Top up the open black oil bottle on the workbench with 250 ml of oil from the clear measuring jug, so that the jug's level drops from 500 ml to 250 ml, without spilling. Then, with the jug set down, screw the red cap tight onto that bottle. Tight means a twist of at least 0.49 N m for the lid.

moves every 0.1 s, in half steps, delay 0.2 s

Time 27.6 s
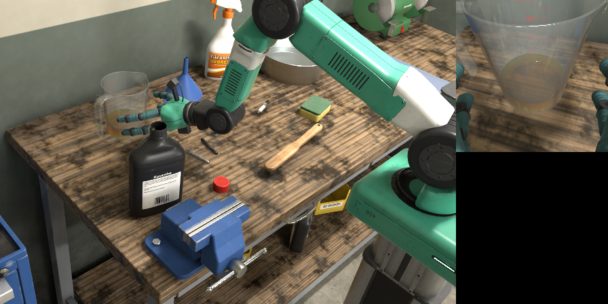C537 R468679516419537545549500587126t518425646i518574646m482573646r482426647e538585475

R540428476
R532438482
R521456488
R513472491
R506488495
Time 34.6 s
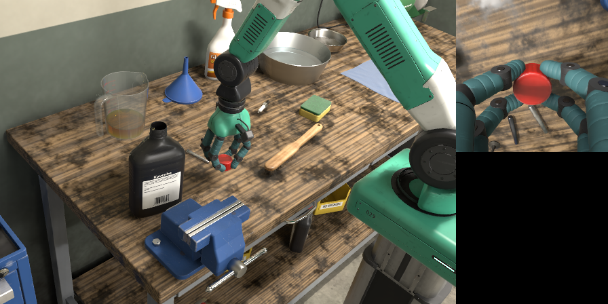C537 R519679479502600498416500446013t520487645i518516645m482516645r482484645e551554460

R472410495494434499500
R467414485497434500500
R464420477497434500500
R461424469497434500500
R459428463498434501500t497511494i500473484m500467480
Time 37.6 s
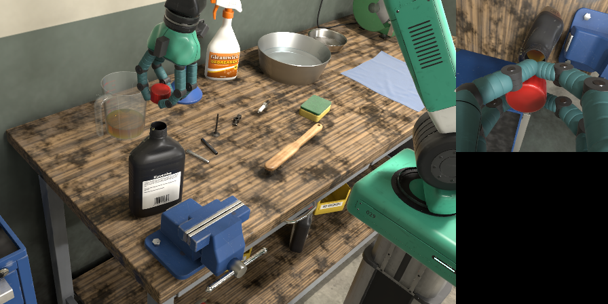C537 R484628453482598501583515447000t522499640i518508642m482513644r482478647e563538437

R506538501502500513500
R506532501501500512500
R503528500500500507500
R502520499501500504500
R499516498
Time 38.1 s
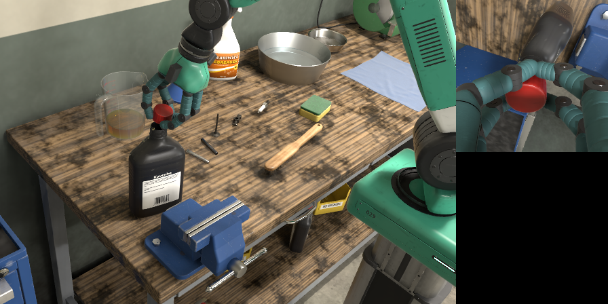C537 R485639453470595502581527448000t522499640i518508642m482513644r482478647e565537437

R499512498501500502500
R498510501
R497506502
R494504502
R493504500499500498500
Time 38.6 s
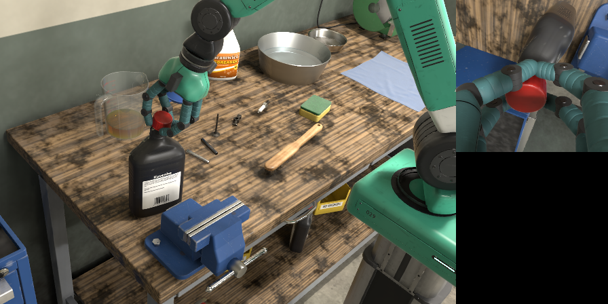C537 R485642453468595502581529448000t522499640i518508642m482513644r482478647e564538437

R493504500499500496500
R494502502497500490500
R496502501497500485500
R496504501497500482500
R497506500496500481500
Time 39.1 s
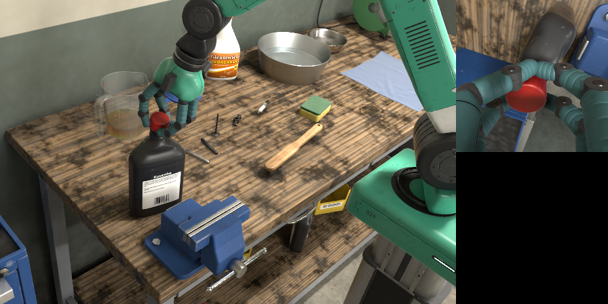C537 R484643454475597501582522448000t522499640i518508642m482513644r482478647e560540438

R500508500496500484500
R501508502498500487500
R501508502499500491500
R500510500498500494500
R500512500
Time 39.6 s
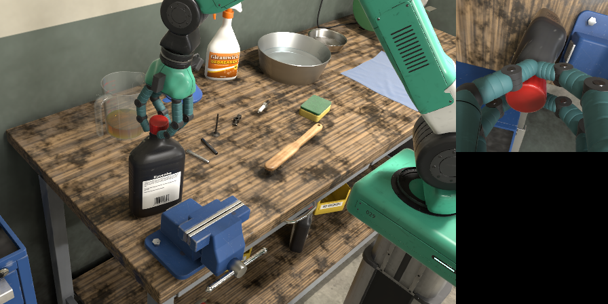C537 R484645453488599498585509447000t522499640i518508642m482513644r482478647e554544439

R500510500
R502506499
hold
hold
hold
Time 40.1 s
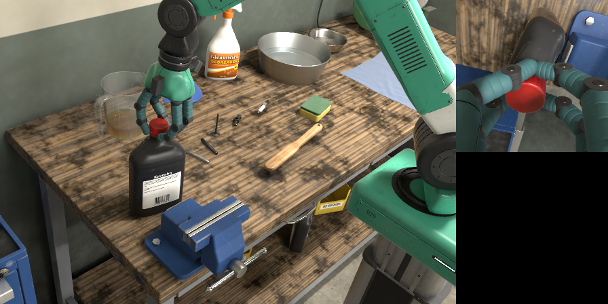C537 R484647453489599497585508447000t522498641i518508643m482512644r482478647e554545440

hold
R501502502t497511493i500473483m500468481
R501500502502500499500t497506496i500480489m500475487r500536482
R501500504t498491502i500499499m500495497r500516493
R499500506t498476505i500517503m500513502r500497498
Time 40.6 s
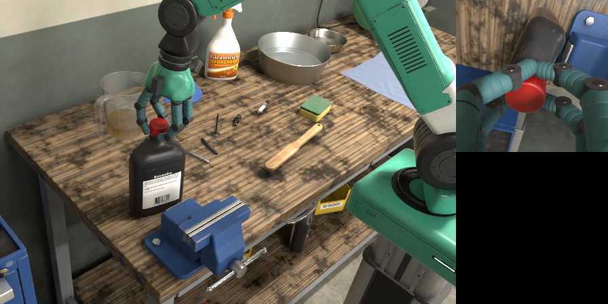C537 R484646453489599497584508447000t522498641i518508643m482512644r482478647e554545440

R499500506t498473506i500522504m500517503r500494499
R498500504t497470506i500524504m500520503r500495499
R498502504t497473505i500511502m500510502r500502499
R497502502t497476503i500503500m500503500r500508498
R496500501500500497500t496477503i500499500m500499500r500513498
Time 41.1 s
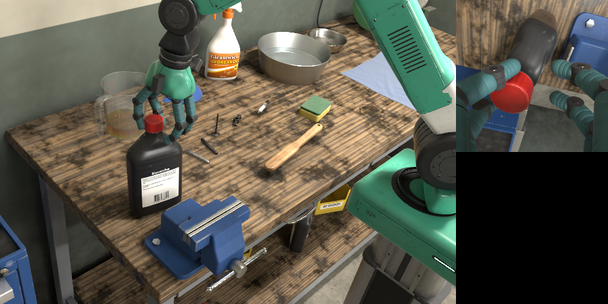C537 R484646455489599497585508447033t521480644i518529647m482529647r482461648e554545441

R496498498501500494500t497498501i500492498m500492498r500510498
R495494496503500493500t497512498i500480494m500479494r500524495
R495490496503500490500t498523493i500467487m500467487r500540489
R495490496503500490500t498519493i500470487m500470487r500541488
R496488498504500492500t499502500i500491497m500491497r500523494
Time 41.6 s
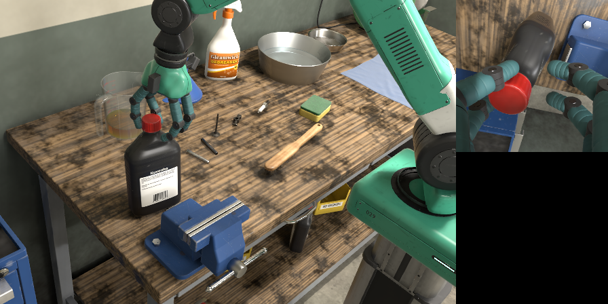C537 R483646454495600498585503447006t519490641i518512641m482512642r482467646e551547440

R498488497503500493500t499493503i500506503m500500501r500511497
R498488497t499489504i500511505m500505502r500505499
R499492498t499488504i500513505m500508503r500502500
Rt499488504i500512504m500510503r500500499
Rt499489503i500510502m500509502r500501499
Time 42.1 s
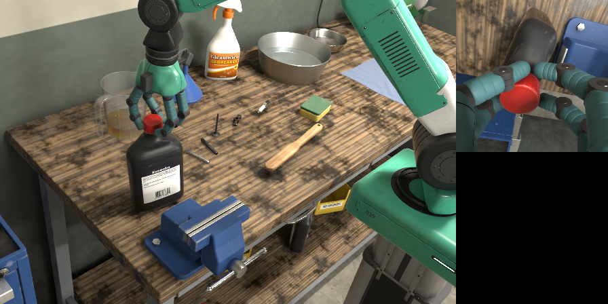C537 R482644454500600499585500447006t520490642i518512642m482513643r482467647e549549439

Rt499491502i500507501m500507501r500502499
Rt499490502i500509502m500508502r500501500
hold
hold
Rm500502500
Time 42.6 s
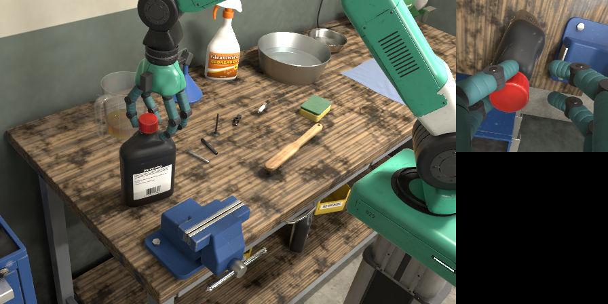C537 R482644454500600499585499447031t520479646i518526646m482526646r482455647e549549439

Rt499496501r500507499
Rt499498500i500498499m500498499r500509499
Rt499500500i500495499m500495499r500513499
Rt499501500i500494499m500494499r500514499
Rt499500500i500495499
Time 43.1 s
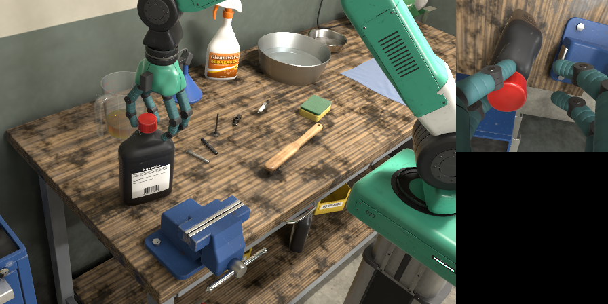C537 R482644454500600499585499447034t520478646i518528646m482528646r482454647e549549440

Rt499497500i500499500m500499500r500510499
Ri500502500m500502500r500507499
Rt499494501m500503500r500505499
Ri500503500m500504500
Ri500503500r500505499
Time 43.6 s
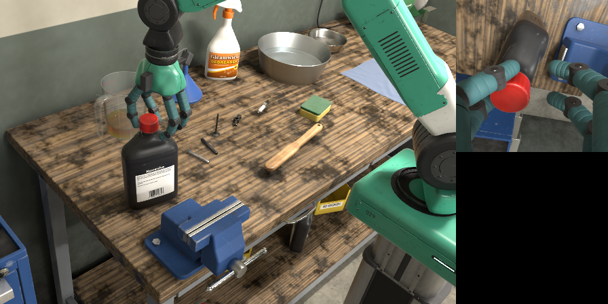C537 R482644454500600499585499447027t520481645i518524646m482524646r482457647e549549439

Rt499495501
Ri500502501m500502501
Rr500506500
Rt499498500i500498500m500499500r500509499
Rm500497499
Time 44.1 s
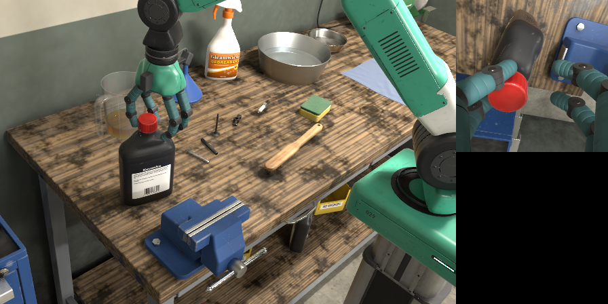C537 R482644454500600499585499447034t520478646i518528646m482528646r482454647e549549440

Rr500509499
Rt499498501m500499500r500506500
Rt499497501i500501500m500501500r500504500
Rm500502501
Rt499496501
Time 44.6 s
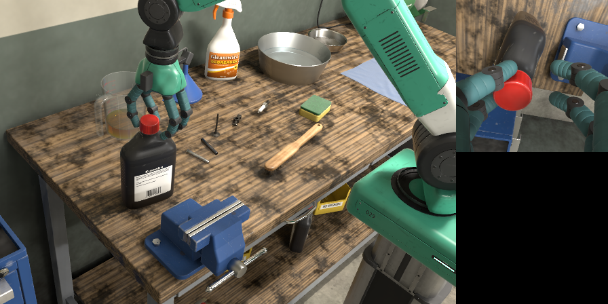C537 R483644454500600500585500447032t519478646i518526646m482526646r482458647e549549439

Ri500502500r500503499
Rm500501500
hold
Rr500504500
Rt499498500r500498500
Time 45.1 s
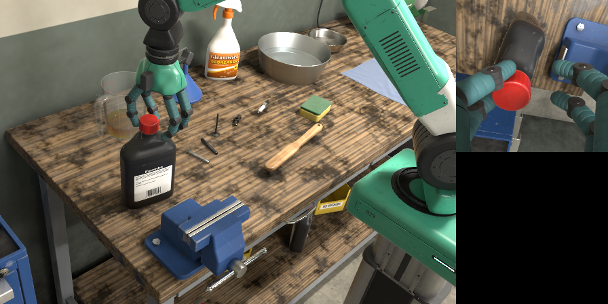C537 R483644454500600500585500447035t519477646i518528646m482528646r482457647e549549439

Rt499496501r500487500
Rt498495501r500483498
Rt498495501r500483497
Rt498498501r500495499
Rt500501500r500505501
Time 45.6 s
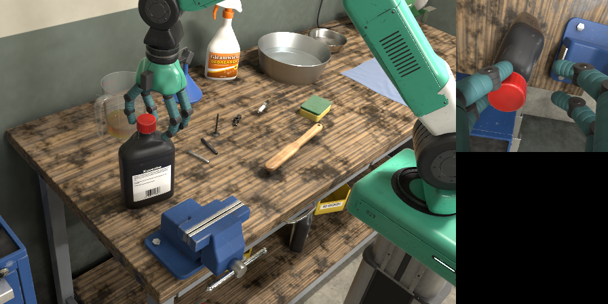C537 R483644454500600500585500447040t518473647i518528646m482528646r482441646e549549439

Rt501505500r500509502
Rt503507498
Rt503508498
Rt503506497r500502500
Rt501501499
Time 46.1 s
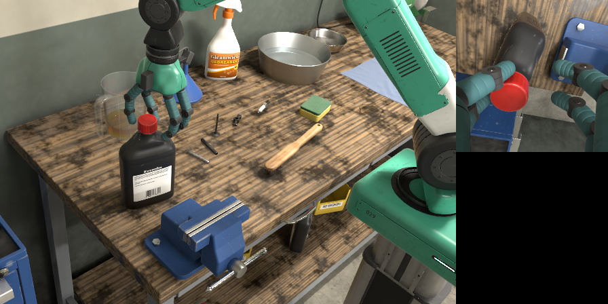C537 R483644454500600500585500447034t520479646i518528646m482528646r482447647e549548439

Rt498496500
Rt496490502
Rt494487502
Rt493487502
Rt495492502
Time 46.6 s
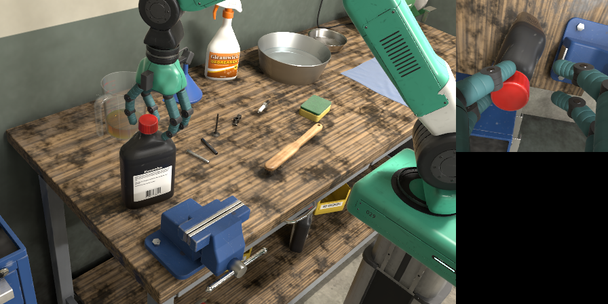C537 R483644454500600500585500447037t518475646i518528646m482528646r482448647e549548439

Rt499498502r500502500
Rt505506501r500505500
Rt508512500r500508501
Rt507515497r500509501
Rt507514495r500502500
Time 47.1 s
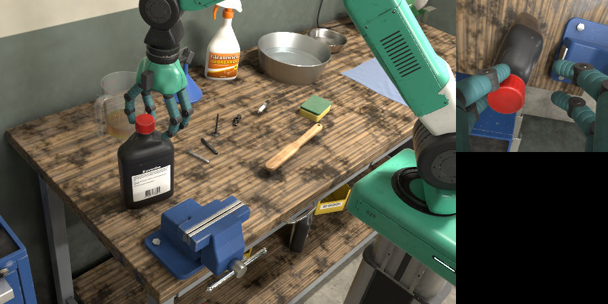C537 R483644454500600500585500447040t516473648i518528646m482528646r482448646e550548439

Rt503506495r500497500
Rt498495497
Rt493484500r500496500
Rt494479502
Rt493476503
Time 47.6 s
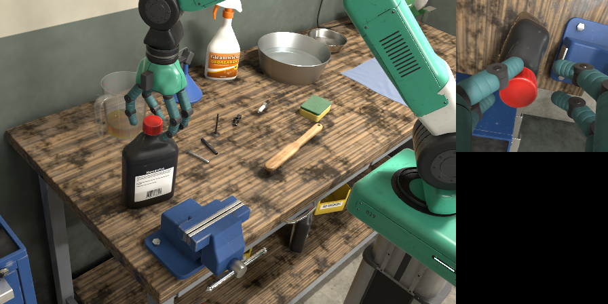C537 R483644454500600500585500447032t521480643i518528646m482528646r482450647e549549439

Rt492485504
Rt494497504
Rt496502502r500502499
Rt497502501
Rt496498501
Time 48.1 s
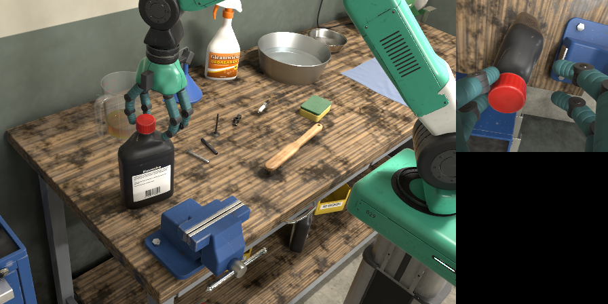C537 R483644454500600500585500447051t512461648i518528646m482528646r482448647e549548439

Rt496498501r500499500
Rt496498501
Rt496498500
Rt495498500
Rt495498500
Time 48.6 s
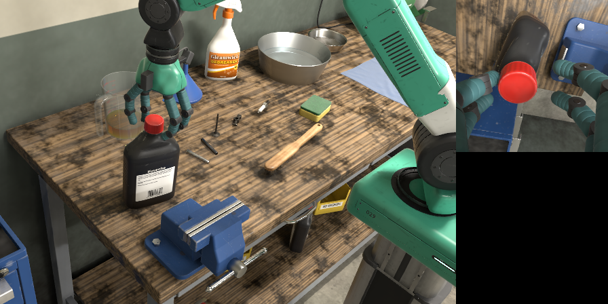C537 R483644454500600500585500447054t506458650i518528646m482528646r482449646e549548439

Rt496498500
Rt498498500
Rt499498500
Rt499498501
Rt499497501
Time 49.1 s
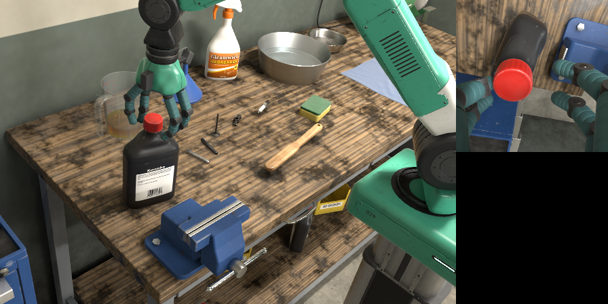C537 R483644454500600500585500447058t501454649i518528646m482528646r482448646e549548439

hold
Rt499498500
hold
R498500501t510493499i500505500m500505500r500509500
R495500506t519488496r500513500
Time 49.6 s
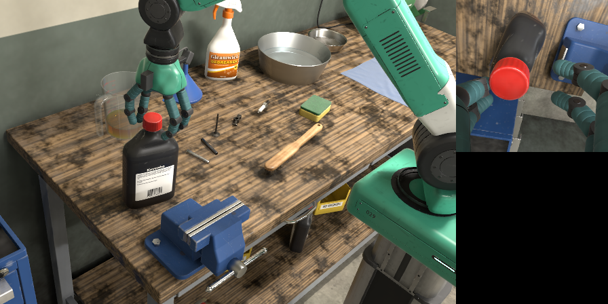C537 R483644454500600500585500447063t499450650i518528646m482528646r482448646e549548439

R491500511r500513500
R488500514r500512500
R488500514t503512499i500492499m500492499r500507500
R489500513t501510500i500500501m500500501r500501500
R493502510t500520500m500501500r500502500
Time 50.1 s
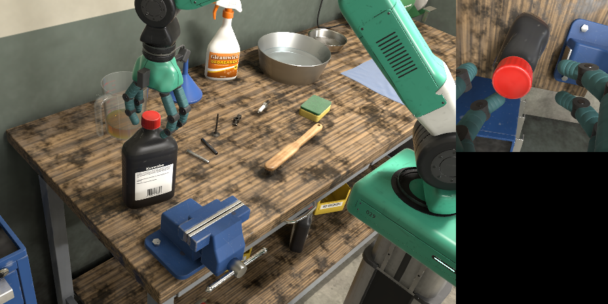C537 R480644456500600500585500447076t518440647i518532646m482532646r482465646e548550441

R496500508t500516500i500504501
Rt500513500m500502500
Rt500504500i500497500m500498500r500503500
Rt500512498i500480495m500481495r500521495
Rt500502500i500499500m500499500r500501500
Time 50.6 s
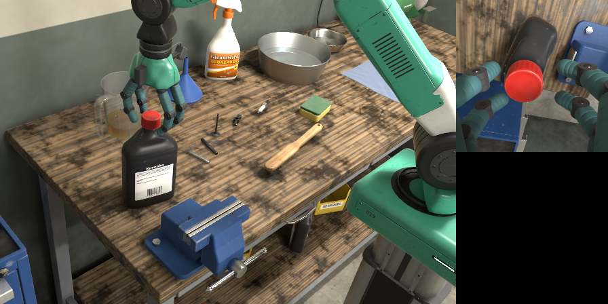C537 R479644458500600500585500447054t518462647i518533647m482532646r482466646e547551442

Rt500503500i500505500m500505501
Rr500489502
Ri500506501r500494501
Rr500498500
hold
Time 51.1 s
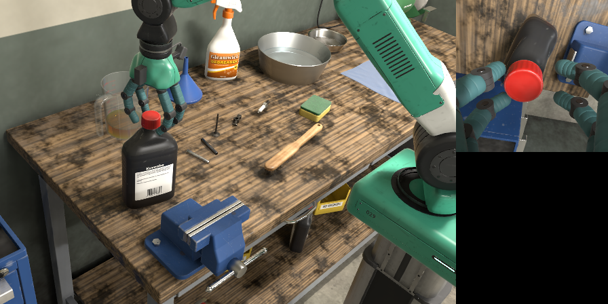C537 R479644458500600500585500447048t518467646i518531646m482532647r482468646e547551442

hold
R498500504t500505500i500495500m500495500r500505500
R495500506
R494502509t500505500i500495500m500495500
R493500507t500505500i500494500m500495500r500505500
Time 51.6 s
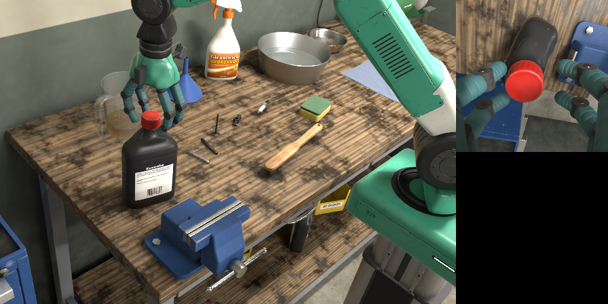C537 R479644459500600500585500447046t518470646i518531647m482531647r482469646e547551442

R496500505t500505500i500494500m500495500r500504500
Rt500505500i500494500m500495500r500504500
Rt500505500i500494500m500495500r500504500
R500500500t500505500i500494500m500495500r500504500
Rt500505500i500494500m500495500r500504500
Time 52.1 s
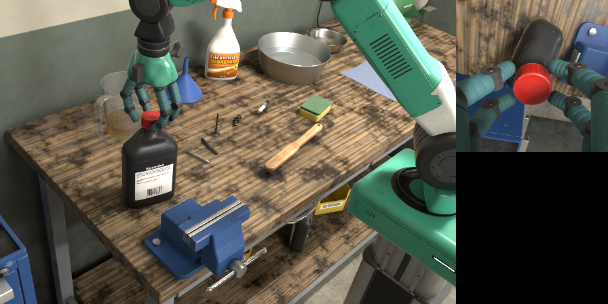C537 R478644460500600500585500447030t518477646i518523647m482524647r482475646e546553443

Rt500505500i500494500m500495500r500504500
Rt500505500i500499499m500494499r500504500
Rt500499500i500500499m500499499r500504500
Rt500502499i500496499m500497499r500501500
Rt500509496i500484495m500486495r500511496
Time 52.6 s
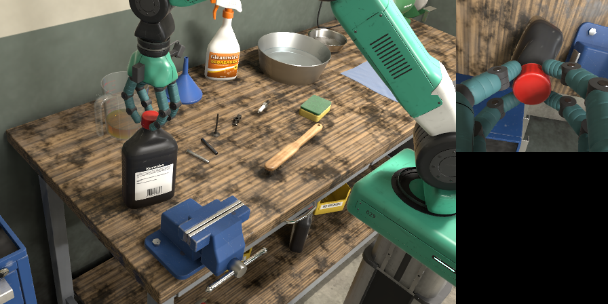C537 R478644460500600500585500447020t518482647i518519647m482519647r482480647e546553443

R500502500t500516494i500476491m500477491r500519492
Ri500477490r500520492
R500504500t500515494m500479491r500520492
Rm500479491r500520492
R500504500t500516493i500478490m500477490r500522491
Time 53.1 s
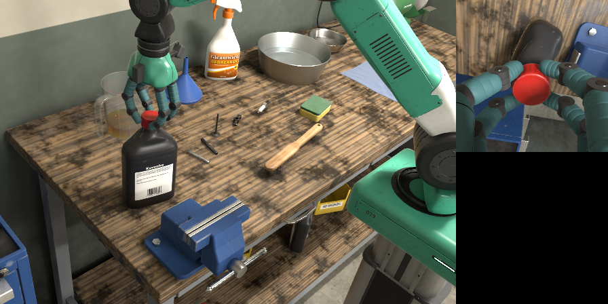C537 R478644460500600500585500447014t519484646i518515646m482517646r482482646e546553443

Rt500518492i500475488m500475488r500525489
Rt499519491i500472486m500472486r500527487
Rt499519491
R498504501500504497500
R498506501500524497500
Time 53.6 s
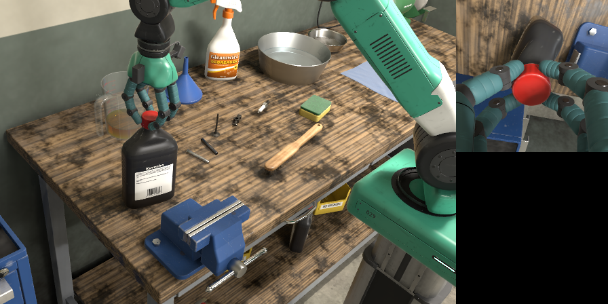C537 R478644460500600500585500447014t519485646i518515646m482516646r482482645e546553443

R500508500500548500500
R500508500500574500500
R500508500500594500500
R500508500500606500500
R501510502500612500500
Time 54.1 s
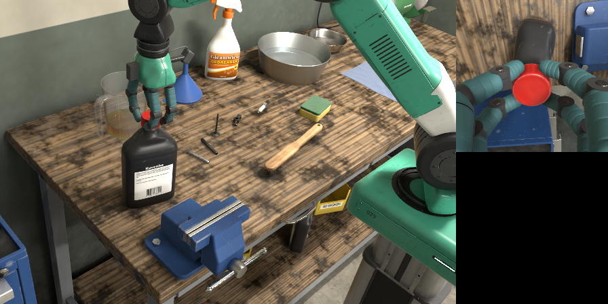C537 R478644460500600500557500417013t519485646i518515646m482516646r482483645e545553443

R501510502500614500500
R501510502499616498500
R501510502499614498500
R501510502500614500500
R501512502502610499500
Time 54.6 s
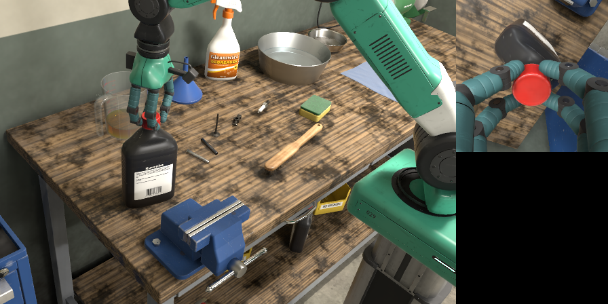C537 R478645460500600500458500409013t519485645i518515646m482516646r482483645e545553443

R501512502500604497500
R501512502499588498500
R501512502500572500500
R501512502502542499500
hold
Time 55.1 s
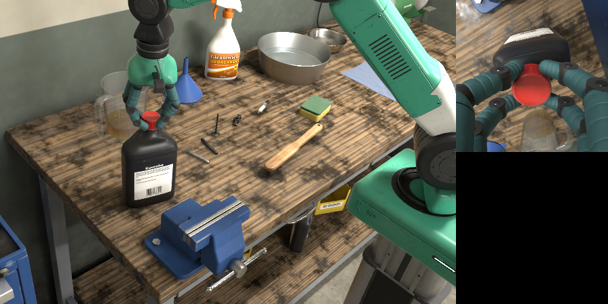C537 R478645460500600500403499477013t519485645i518515646m482516646r482483645e545553443

hold
Ri501472486m501473487r501526488
R503514500499504498500t499521490i501468483m501469484r501530485
R503516500499524498500t499523488i501465480m501466481r501533482
R501518502500548497500t498524488i501464479m501465481r501534482
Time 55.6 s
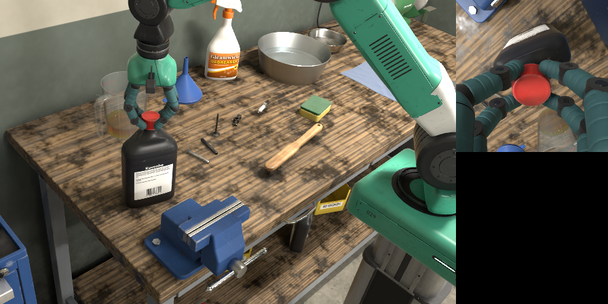C537 R478645460499600500400499490013t519486645i518515646m482516646r482483645e545553443

R501522502500570497500i501464479m501465481r501534482
R503524500500586497500i501464479m501465481r501534482
R503528500499598498500
R503532500500602497500
R503536500499600496500
